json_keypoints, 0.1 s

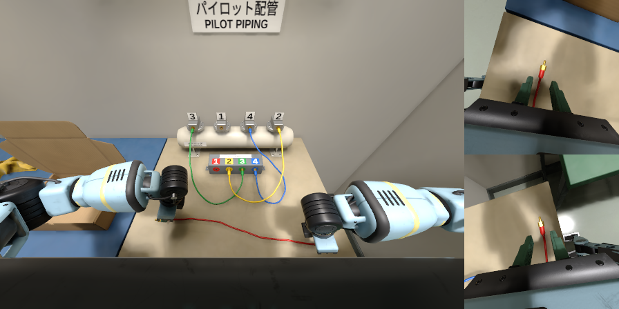R 271 -280 68, -3 -38 -92, -100 5 1, 35. L 354 236 65, -3 39 -92, 100 8 0, 35. Base. Head 0 47. Camera 132 0 610, 68 0 -73, 0 -100 0
{"right": {"points": [273.8, -234.4, 178.5, 298.0, -281.3, 67.4, 243.5, -278.5, 67.7]}, "left": {"points": [357.7, 188.7, 175.6, 381.6, 238.0, 65.4, 327.2, 233.7, 65.2]}, "base": [0.0, 0.0, 0.000], "head": [0.000, 0.821]}

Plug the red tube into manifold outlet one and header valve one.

{"right": {"points": [273.2, -236.4, 160.5, 297.0, -283.6, 49.4, 242.5, -280.3, 49.7]}, "left": {"points": [356.3, 194.6, 159.6, 381.6, 243.2, 49.4, 327.1, 240.4, 49.2]}, "base": [0.1, 0.0, 0.000]}
